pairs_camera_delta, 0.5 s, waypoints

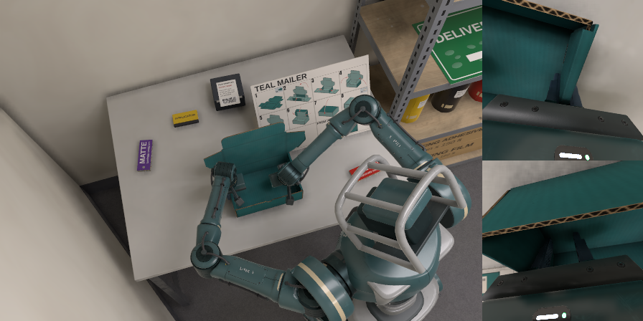R 152 64 1640, -1 10 99, -95 31 -4, 40. L -35 126 1633, 8 43 90, -96 27 -4, 11. Base. Camera 2324, -8 -45 -89

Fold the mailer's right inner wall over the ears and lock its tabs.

R: position x=+7 y=+7 z=+14 rotation rx=+9.8 ry=-2.2 rz=+0.5 grip=+3 | L: position x=-9 y=+11 z=+9 rotation rx=-0.6 ry=-0.3 rz=-0.5 grip=-2
